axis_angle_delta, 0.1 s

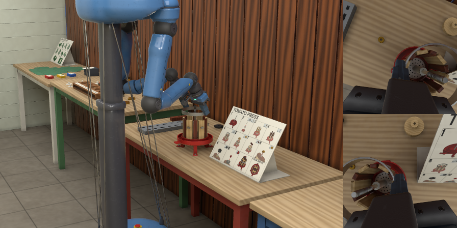R 379 -124 990, 50 7 -87, 16 -99 2, 0. L 350 41 992, 49 11 -87, 18 -98 -2, 0. Base. Camera -1104 -2401 1673, 47 85 -25, 87 -49 0

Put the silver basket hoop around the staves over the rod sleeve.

right position: -0.3 0.4 -1.5; rotation: 0.87 0.18 0.45 1.1
left position: 0.0 -0.5 -1.5; rotation: -0.75 -0.56 -0.34 1.3
base: 0.0 0.0 0.0
